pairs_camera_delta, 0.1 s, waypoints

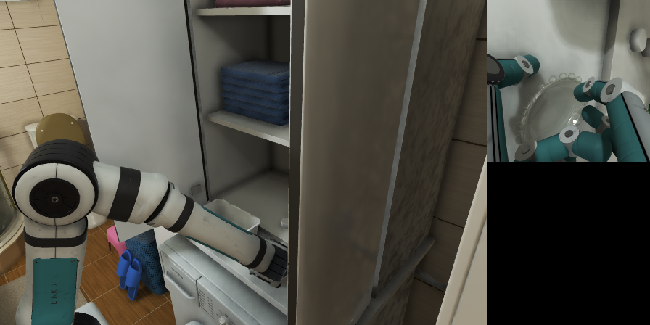R 105 279 900, 20 33 92, 96 -24 -13, 75, tips 0 -57 146, 22 -7 146, 13 19 147, -33 46 147, 20 7 93. Camera 660, -5 -90 -44

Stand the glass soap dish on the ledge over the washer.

position x=-2 y=-15 z=-14 rotation rx=+0.1 ry=+0.0 rz=-0.1 grip=-1 thumb thumb_x=+0 thumb_y=+0 thumb_z=+0 index index_x=+1 index_y=+0 index_z=+0 middle middle_x=+0 middle_y=+0 middle_z=+0 ring ring_x=+0 ring_y=+0 ring_z=+0 little little_x=+0 little_y=+0 little_z=+1
